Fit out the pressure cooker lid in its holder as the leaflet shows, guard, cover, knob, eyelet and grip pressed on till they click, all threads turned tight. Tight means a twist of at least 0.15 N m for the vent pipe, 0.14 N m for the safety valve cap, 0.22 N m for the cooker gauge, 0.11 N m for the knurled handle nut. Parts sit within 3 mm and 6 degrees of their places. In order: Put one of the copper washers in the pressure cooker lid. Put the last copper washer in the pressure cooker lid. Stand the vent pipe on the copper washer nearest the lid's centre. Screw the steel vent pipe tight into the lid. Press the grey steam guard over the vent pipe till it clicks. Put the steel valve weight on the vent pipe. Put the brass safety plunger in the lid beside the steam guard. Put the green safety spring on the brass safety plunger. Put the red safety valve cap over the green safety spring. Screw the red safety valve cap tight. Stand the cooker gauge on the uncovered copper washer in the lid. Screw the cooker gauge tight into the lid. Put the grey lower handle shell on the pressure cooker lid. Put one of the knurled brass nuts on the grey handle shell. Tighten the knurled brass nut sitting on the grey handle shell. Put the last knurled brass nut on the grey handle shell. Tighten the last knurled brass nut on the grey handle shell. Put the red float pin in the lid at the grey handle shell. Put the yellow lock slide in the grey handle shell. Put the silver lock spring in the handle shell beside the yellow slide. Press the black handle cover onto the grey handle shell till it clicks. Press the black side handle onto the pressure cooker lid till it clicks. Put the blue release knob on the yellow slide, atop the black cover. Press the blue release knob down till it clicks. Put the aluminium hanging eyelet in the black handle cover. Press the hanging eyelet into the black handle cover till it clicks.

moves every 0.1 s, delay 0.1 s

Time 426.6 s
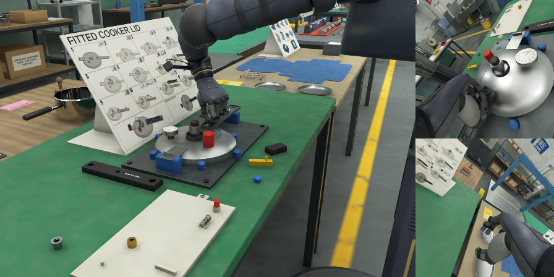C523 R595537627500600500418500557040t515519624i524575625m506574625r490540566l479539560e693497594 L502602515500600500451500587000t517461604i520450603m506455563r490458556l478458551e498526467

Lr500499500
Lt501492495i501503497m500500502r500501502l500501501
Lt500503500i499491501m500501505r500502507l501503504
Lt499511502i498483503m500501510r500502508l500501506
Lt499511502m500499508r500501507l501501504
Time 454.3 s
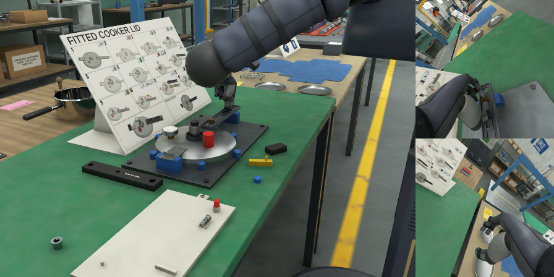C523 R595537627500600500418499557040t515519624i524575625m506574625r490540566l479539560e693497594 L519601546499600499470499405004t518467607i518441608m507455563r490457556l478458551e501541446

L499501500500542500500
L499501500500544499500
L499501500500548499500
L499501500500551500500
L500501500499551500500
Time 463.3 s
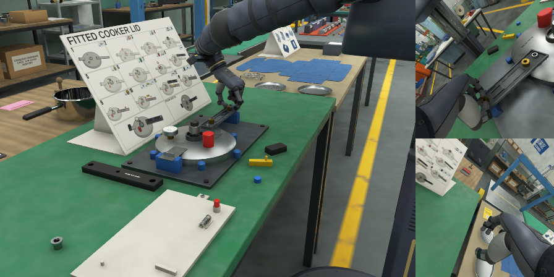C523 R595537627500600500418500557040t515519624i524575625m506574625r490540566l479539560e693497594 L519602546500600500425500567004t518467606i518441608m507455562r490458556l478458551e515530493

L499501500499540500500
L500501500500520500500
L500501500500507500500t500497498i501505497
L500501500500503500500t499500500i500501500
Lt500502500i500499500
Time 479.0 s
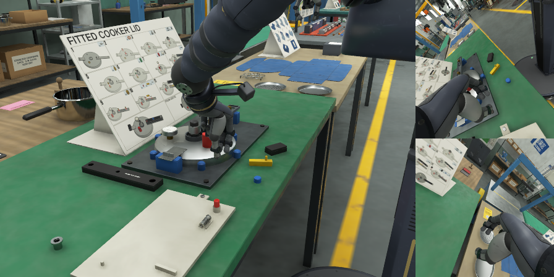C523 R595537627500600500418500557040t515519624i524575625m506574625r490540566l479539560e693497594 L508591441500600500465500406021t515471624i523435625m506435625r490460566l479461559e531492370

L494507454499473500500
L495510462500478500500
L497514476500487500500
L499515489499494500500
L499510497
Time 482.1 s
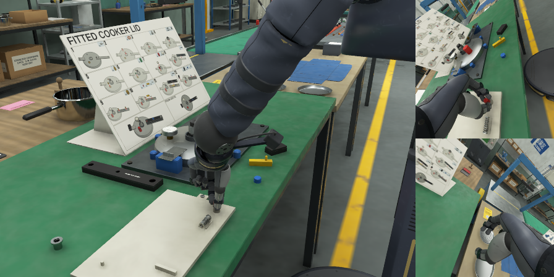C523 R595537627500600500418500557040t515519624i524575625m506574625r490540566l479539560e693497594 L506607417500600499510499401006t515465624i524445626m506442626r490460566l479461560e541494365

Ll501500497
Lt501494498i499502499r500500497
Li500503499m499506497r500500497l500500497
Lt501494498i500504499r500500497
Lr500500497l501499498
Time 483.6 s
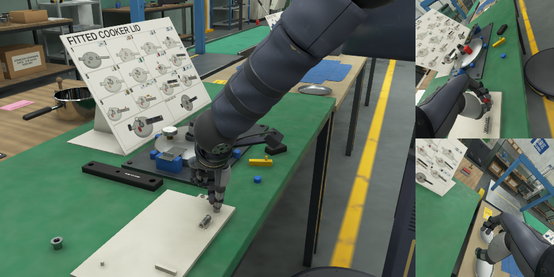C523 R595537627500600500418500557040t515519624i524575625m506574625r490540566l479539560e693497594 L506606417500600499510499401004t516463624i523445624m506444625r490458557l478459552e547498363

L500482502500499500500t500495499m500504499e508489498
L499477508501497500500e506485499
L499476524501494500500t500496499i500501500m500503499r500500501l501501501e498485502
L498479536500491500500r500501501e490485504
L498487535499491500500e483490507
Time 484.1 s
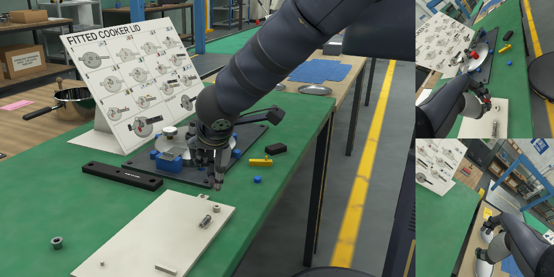C523 R595537627500600500418499557040t515519624i524575625m506574625r490540566l479539560e693497594 L506597420500600500514500401004t516464624i523445624m506444626r490457556l478458551e550491362

L499493529500492500500r500500501l500500501e481491508
L499495526500492500500e478489510
L499496524500493500500e475489513
L500497521501495500500e479491511
L501497518501496500500e487498507
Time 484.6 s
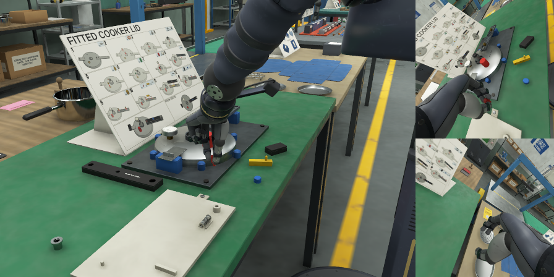C523 R595537627500600500418500557040t515519624i524575625m506574625r490540566l479539560e693497594 L505591438500600499530499405004t516463624i524445625m506444626r490458558l478459553e538485368

L501497516501496500500e496507501
L500497514500495500500e501512497
L499497513500495500500
L499498514500496500500
L499497516500496500500
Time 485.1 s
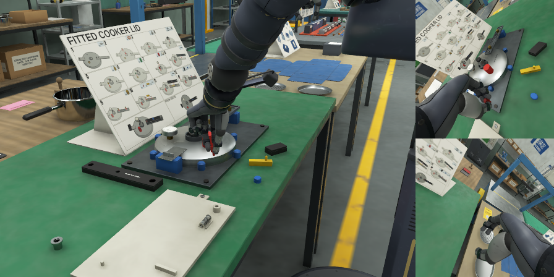C523 R595537627500600500418499557040t515519624i524575625m506574625r490540566l479539560e693497594 L505589447500600500538500407004t516463624i524445625m506444626r490458558l478459553e535489369

L499495529500492500500
L499492544500488500500
L497490551500486500500
L497490552500486500500
L497490552500486500500t499495498i499502499m500504497
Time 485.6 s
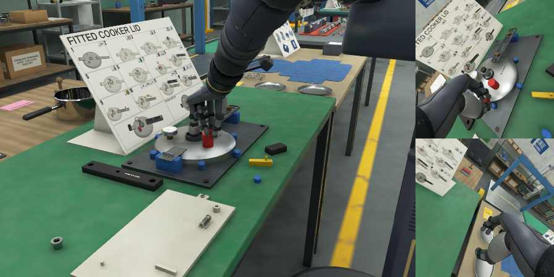C523 R595537627500600500418499557040t515519624i524575625m506574625r490540566l479539560e693497594 L504586463500600500551500414004t516463624i524445625m506444626r490458558l478459553e524500374

L498491551500486500500r500500499
L499491551500486501500t499494498m500505498l500500499
L498491552500486501500t499493498r500500498
L498496551500486500500t499494499m500504499
L499504547500487500500t499495499
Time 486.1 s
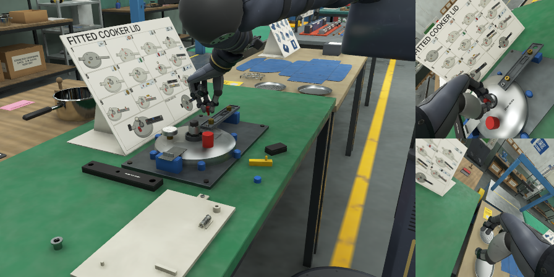C523 R595537627500600500418500557040t515519624i524575625m506574625r490540566l479539560e693497594 L502581495500600500574500433004t515463624i523445625m506444626r490458557l478459552e502514401

L499516533500491500500t499495498
L499527518500495500500
L500527506t499494498
L500520500m500505498
L500511499
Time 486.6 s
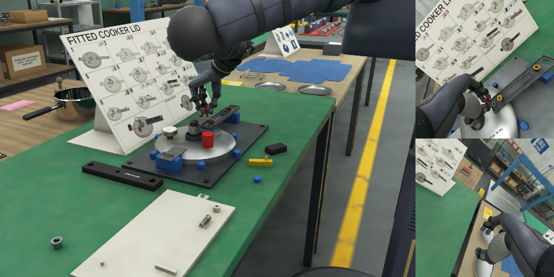C523 R595537627500600500418500557040t515519624i524575625m506574625r490540566l479539560e693497594 L501590511500600500583500444004t515463624i523445625m506444626r490458557l478459552e496525421

Lt500493498i500503500r500499499l500499499
hold
hold
L500500499
L499501499
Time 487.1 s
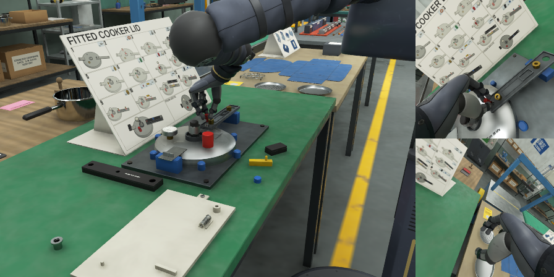C523 R595537627500600500418500557040t515519624i524575625m506574625r490540566l479539560e693497594 L501593511500600500583500444003t515463624i524446625m506444626r490457556l478458551e497526421

L499503499
L500504500
hold
L500501500
hold
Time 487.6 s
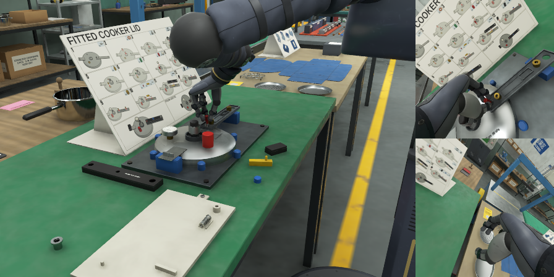C523 R595537627500600500418500557040t515519624i524575625m506574625r490540566l479539560e693497594 L501594510500600500583500444003t515463624i524446625m506444626r490457556l478458551e497527421

hold
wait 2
L500501500
L500503500
L500504500
L500503500
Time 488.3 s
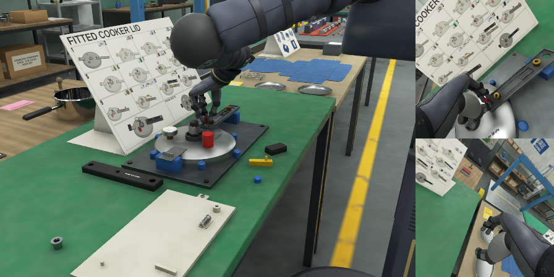C523 R595537627500600500418500557040t515519624i524575625m506574625r490540566l479539560e693497594 L501595510500600500583500444003t515463624i524446625m506444626r490457556l478458551e497527421

hold
hold
Lt500496499i499501499m500504498r499500501
Ll501501501
Lr500501502l501501502
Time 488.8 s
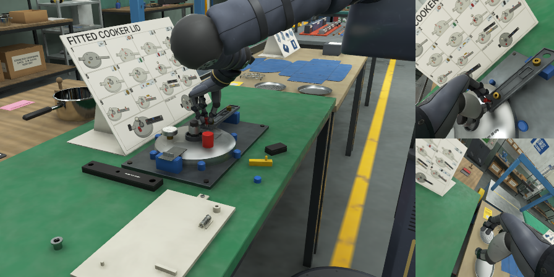C523 R595537627500600500418500557040t515519624i524575625m506574625r490540566l479539560e693497594 L501596510500600500583500444004t515464624i524446625m506444626r490457556l478458551e497527421

L500502499
L500503500t500496499m500503499
L500502500t500499500i500501500m500501500r500500499l500500499
L500501500t500501500i500499500m500499500
Lt500502500i500498500m500498500r499499499
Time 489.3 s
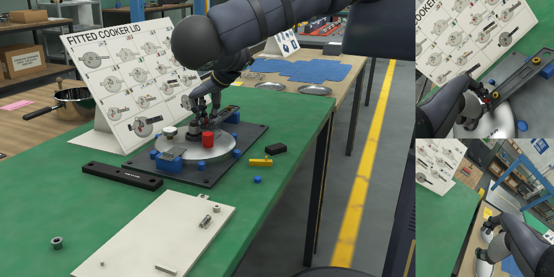C523 R595537627500600500418500557040t515519624i524575625m506574625r490540566l479539560e693497594 L501597510500600500583500444005t515464624i523445625m506444626r490458557l478459552e498528421

Lt500503500i500496500m500496500
Lt500504500i500495500m500495500
Lm500494500r500500501l500500501
Lt500501500i500497500m500496499r501502504l500500503
Li500498500m500499499r500500504l500501503
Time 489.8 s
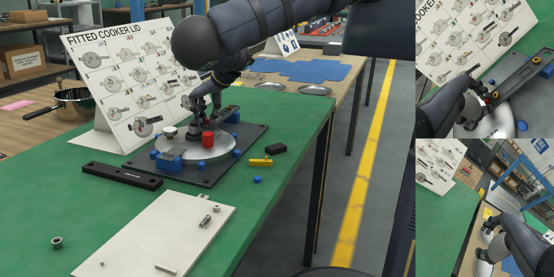C523 R595537627500600500418500557040t515519624i524575625m506574625r490540566l479539560e693497594 L501597510500600500583500444015t515469624i523440625m506438626r489457557l478459552e498528421

Lr500502506l501502505
Lt500501500r500501505
Li500499500l500500503
Lr500500502l500500502
hold
Ll501500501
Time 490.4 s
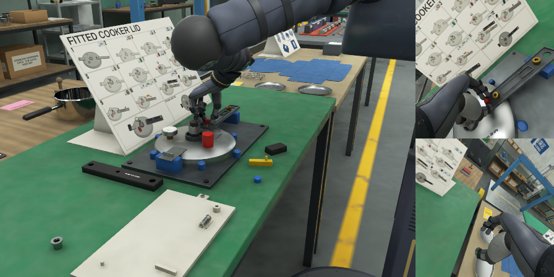C523 R595537627500600500418500557040t515519624i524575625m506574625r490540566l479539560e693497594 L501597510500600500583500444017t515470624i523437625m506437625r490459565l478461559e498528421

L500498500l501500501
L501488499500501500500
L502479498500505500500t500505500i500495500m500495500
L504481495500516500500t500506500i500494500m500494500e498481484
L507488492500526500500e500478476
L509496490500531500500t500502500e503481474
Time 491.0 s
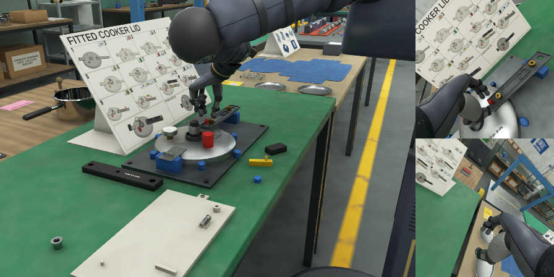C523 R595537627500600500418500557040t515519624i524575625m506574625r490540566l479539560e693497594 L502590509500600500576500435025t515473624i523433625m506433625r490459566l479461559e497523417

L509501489500532500500e505484476
L509503489500532500500e504483481
L509504490500532499500e501480487
L509504490500532499500
L509504490500531500500
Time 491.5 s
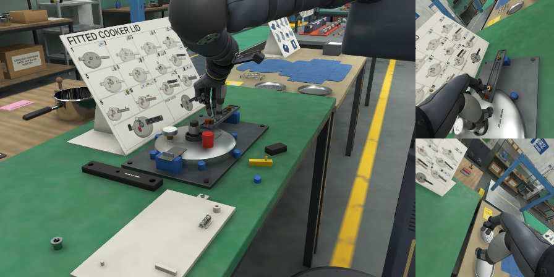C523 R595537627500600500418500557040t515519624i524575625m506574625r490540566l479539560e693497594 L507590504499600499525500403029t515475624i523431625m506431625r490459566l479461559e499513406

L508503491500529500500
L507502491500528499500e493476510
L506503492500527500500e494484511
L506503492500526500500e498498504
L508503491500527500500
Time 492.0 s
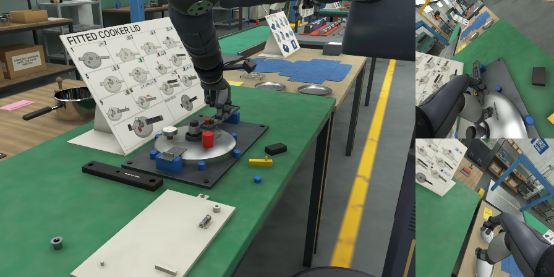C523 R595537627500600500418500557040t515519624i524575625m506574625r490540566l479539560e693497594 L511592499499600500470500405029t515475624i523431625m506431625r490459566l479461559e496503408

L509503491500530500500
L510503490500532499500
L509503490500532499500
L509504490500532500500e495505516
L509504491500532500500e494503519
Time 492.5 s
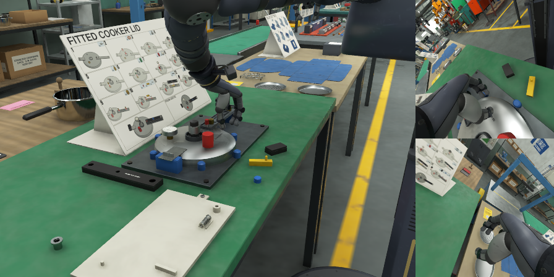C523 R595537627500600500418500557040t515519624i524575625m506574625r490540566l479539560e693497594 L516593494500600500428500431029t515475624i523431625m506431625r490459566l479461559e496507411

L509503490499532500500e494502520
L509503490499532501500e494501521
L509503490500532500500e495502521
L509503490500532500500e496503520
L509503490500531500500e496501521
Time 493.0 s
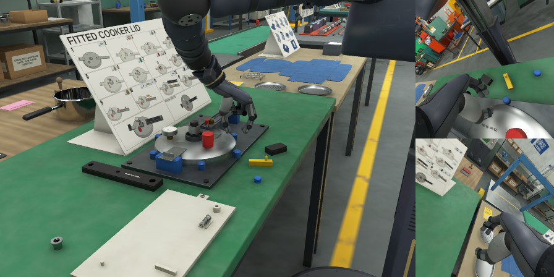C523 R595537627500600500418500557040t515519624i524575625m506574625r490540566l479539560e693497594 L521595488500600500400500492029t515475624i523431625m506431625r490459566l479461559e492508422

L509504490499531500500
L509503490499532501500
L509503490500532500500
L509503490500531500500e499501523
L509503490499531500500e499499525
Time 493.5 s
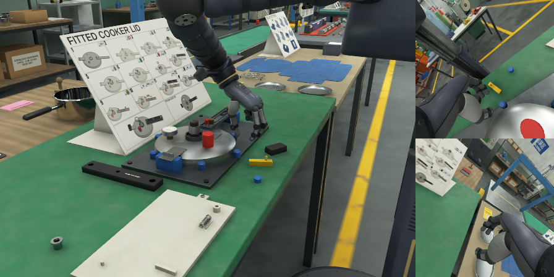C523 R595537627500600500418500557040t515519624i524575625m506574625r490540566l479539560e693497594 L526597483500600501414500552029t515475624i523431625m506431625r490459566l479461559e491510433

L509503490499532500500e499498524
L509503490500532500500
L509503490500531500500
L509503490500531501500
L509503490500529501500
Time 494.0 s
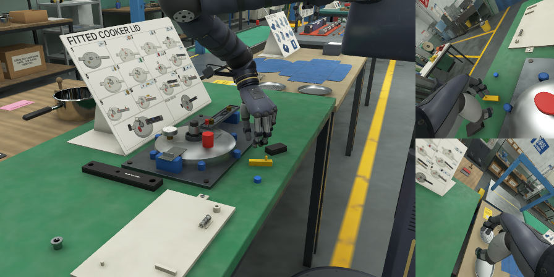C523 R595537627500600500418500557040t515519624i524575625m506574625r490540566l479539560e693497594 L531599477500600500460500592029t515475624i523431625m506431625r490459566l479461559e490510445

L508504492499526500500e503501522
L507505494499521500500
L504506495500515500500e503507509
L503506496500510500500e502510502
hold
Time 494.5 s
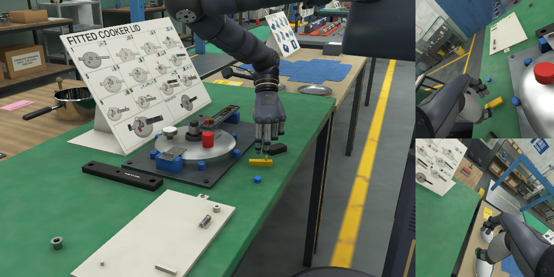C523 R595537627500600500418500557040t515519624i524575625m506574625r490540566l479539560e693497594 L535601473500600500504500600029t515475624i523431625m506431625r490459566l479461559e491512455

hold
hold
hold
hold
L500508500
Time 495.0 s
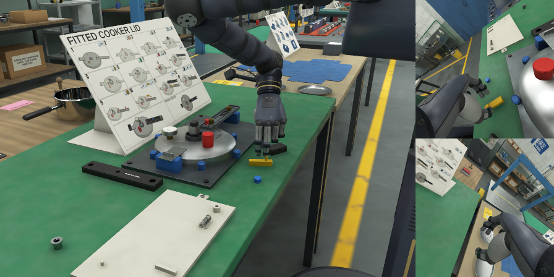C523 R595537627500600500418500557040t515519624i524575625m506574625r490540566l479539560e693497594 L536602473500600500508500600029t515475624i523431625m506431625r490459566l479461559e492513455

L499514500e502514496
L499515499e503518493
L500514499e503515495
L501511500e502510498
L500508500
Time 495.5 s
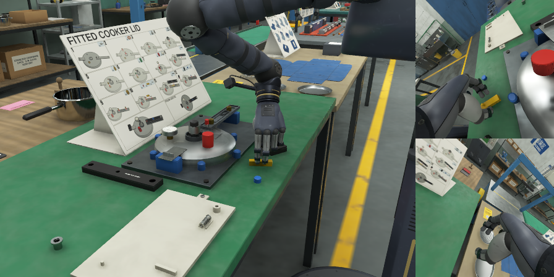C523 R595537627500600500418500557040t515519624i524575625m506574625r490540566l479539560e693497594 L535609473500600500508500600029t515475624i523431625m506431625r490459566l479461559e493519453

L500504500
hold
hold
Lt500495500i500503500m500505500
hold
L500500500t500495500i500503500m500505500
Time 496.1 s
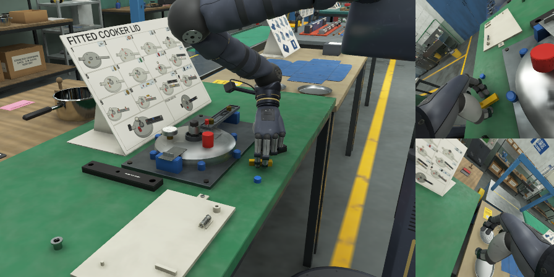C523 R595537627500600500418500557040t515519624i524575625m506574625r490540566l479539560e693497594 L536611473500600500508500600029t515475624i523431625m506431625r490459566l479461559e493521453

Lt500496500i500504500m500505500
Lt500496500m500505500
Lt500496500i500504500m500505500
Lt500496500i500504500m500505500
Lt500501500m500500499
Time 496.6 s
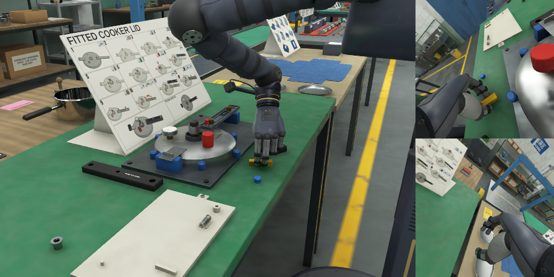C523 R595537627500600500418500557040t515519624i524575625m506574625r490540566l479539560e693497594 L536611473500600500508500600014t515468625i523437625m506440626r490459566l479461559e493521453

Li500504500m500499499
Lt500497499i500499500m500502499
Lt500491498i500501500m500505499l500500499
Lt501487497i499502499m500507499r500500497l500500497
Lt501487496i499505498m500507497
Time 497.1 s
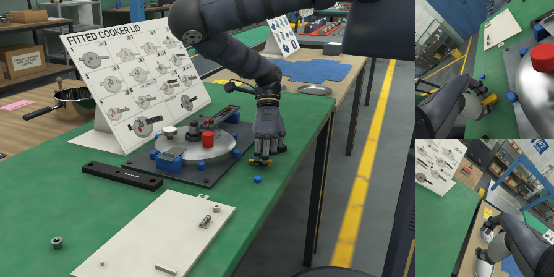C523 R595537627500600500418500557040t515519624i524575625m506574625r490540566l479539560e693497594 L536611473500600500508500600012t515468624i524440625m506441625r490459566l479461559e493521453

Lr500500497l501499497
Lr500500497l501499498
Ll501499498
Lr500500497l500500498
hold
Lm499507497r500499497l500500498
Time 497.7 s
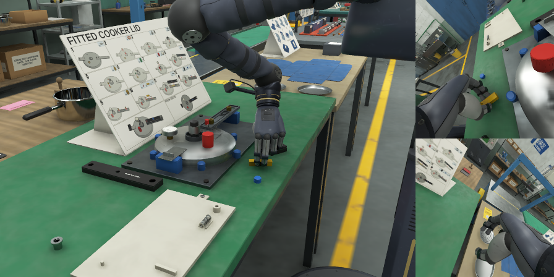C523 R595537627500600500418500557040t515519624i524575625m506574625r490540566l479539560e693497594 L536611473500600500508500600011t516466624i523440625m507441625r490459560l479460554e493521453

L499495502500499500500
L497487506500497500500
L493482515500491500500r500499498l500499498
L487481527500483500500
L482483537500478500500
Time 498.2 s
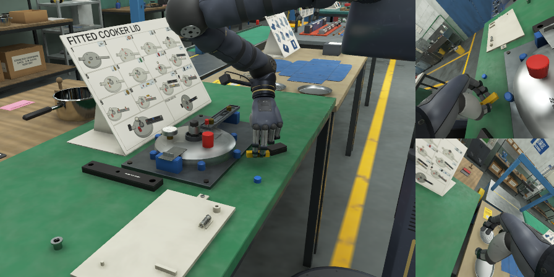C523 R595537627500600500418500557040t515519624i524575625m506574625r490540566l479539560e693497594 L533605477500600500497500600011t516466624i523440625m506441625r490458557l478459552e493518453

L480486541500477500500
L480487542500476500500
L480486542501475500500
L480486541501475500500e502495514
L480487541500476500500e503495516
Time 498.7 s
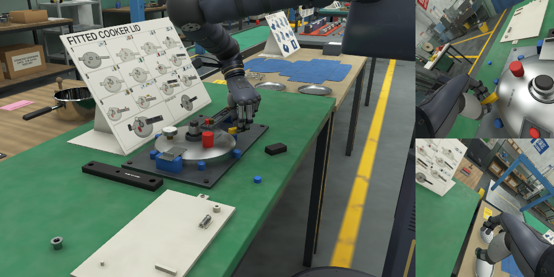C523 R595537627500600500418500557040t515519624i524575625m506574625r490540566l479539560e693497594 L522597500500600500452500588011t516466624i523440625m506441625r490458556l478459551e492515457

L480487541501476500500e504499517
L481488540501476500500e504499516
L483491536500478500500
L485495531500482500500
L489502522501487501500
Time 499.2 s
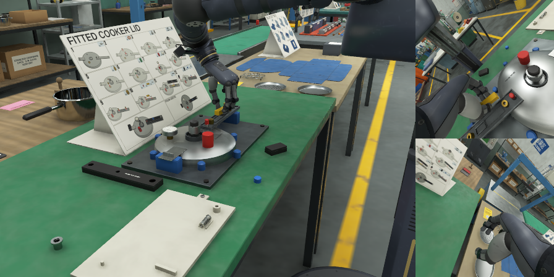C523 R595537627500600500418500557040t515519624i524575625m506574625r490540566l479539560e693497594 L511590522500600499419501559011t516466624i523440625m506441625r490458556l478459551e495514467

L494509511501493501500t500489497m500508497r499499499l500499500
L498510504
hold
hold
hold
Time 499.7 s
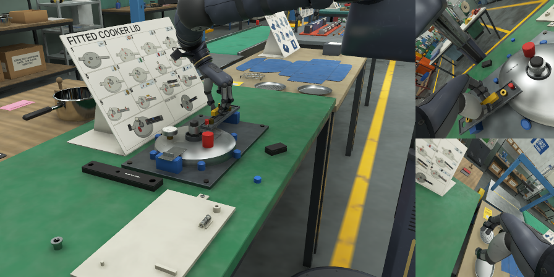C523 R595537627500600500418500557040t515519624i524575625m506574625r490540566l479539560e693497594 L509593526500600500414500551011t515467624i523440625m507442625r489457556l478458551e497517471

L500501499
L501502499
L501504499
L500507499
L500507500
L500505500
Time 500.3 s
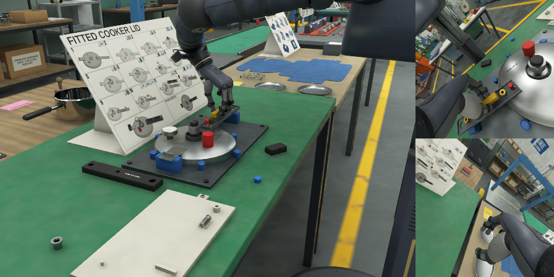C523 R595537627500600500418500557040t515519624i524575625m506574625r490540566l479539560e693497594 L509595526500600500414500551011t515467624i523440625m507442625r489457556l478458551e497518471

hold
hold
hold
L501500500497501501500
L501500500495501503500
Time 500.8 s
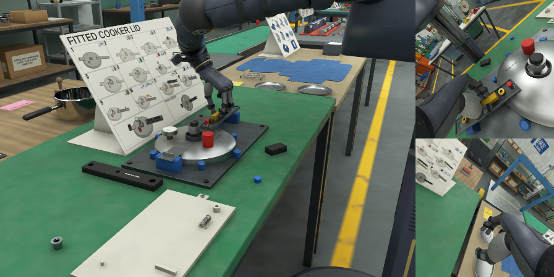C523 R595537627500600500418500557040t515519624i524575625m506574625r490540566l479539560e693497594 L509597526500600499414500551011t515467624i523440625m507442625r489457556l478458551e497519471

L500501501497501502500
L500502500
L500502500
L500501500
L501501501
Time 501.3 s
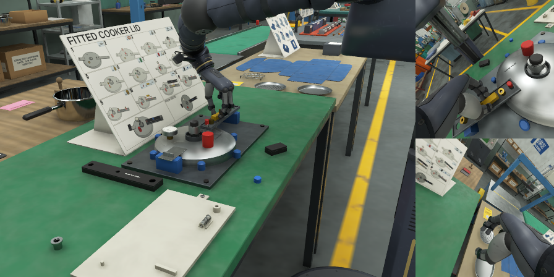C523 R595537627500600500418500557040t515519624i524575625m506574625r490540566l479539560e693497594 L509597526498600496415500552011t515467624i523440625m507442625r489457556l478458551e499519474

hold
L501500501501500500500t499489497i500503499m499508496
L500500500502500499500
L500501499503500498500
L500501499503500498500e498498496
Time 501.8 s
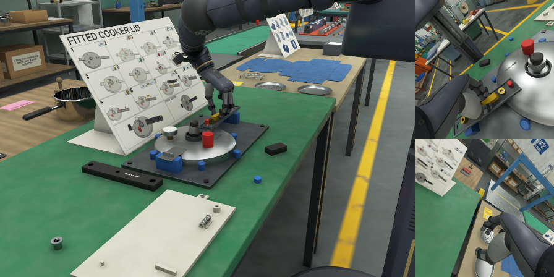C523 R595537627500600500418500557040t515519624i524575625m506574625r490540566l479539560e693497594 L509598526499600498415500552011t515467625i524440625m506442625r489457556l478458551e499520473

L500501500502500499500
hold
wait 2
Lt499492498m500506497
Lt500497499i500501500m500502499
Lt500501500i500499500m500499500
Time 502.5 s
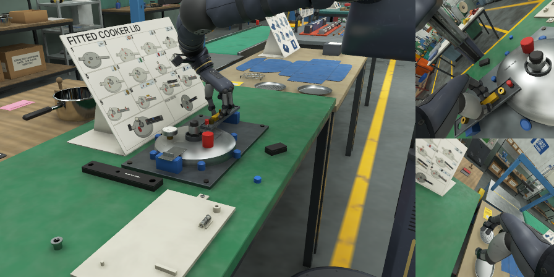C523 R595537627500600500418500557040t515519624i524575625m506574625r490540566l479539560e693497594 L509598526500600500415500552011t515467624i524440625m506442625r489457556l478458551e498519472

Lt500502500i500498500m500498500
Lt500504500i500496500m500497500
Lt500505500i500495500m500496500
Lt499509500i500491500m500491500r500502504l501502503
Lt499510501i500489501m500490500r500501503l501503505
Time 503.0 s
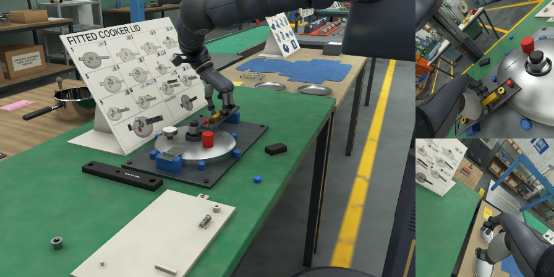C523 R595537627500600500418500557040t515519624i524575625m506574625r490540566l479539560e693497594 L509598527500600500415500552014t516467624i524438624m506439625r489457556l478458551e498519472

Lt498511501i500489501m500491500r500502507l500501503
Lt498510501i500497501m500494501r500501504l501502503
L498501500t498510501i500503500m500501500l501501504
Lt498511501i500505500r500500502
Lt498511502m500503500r500500502l500499503
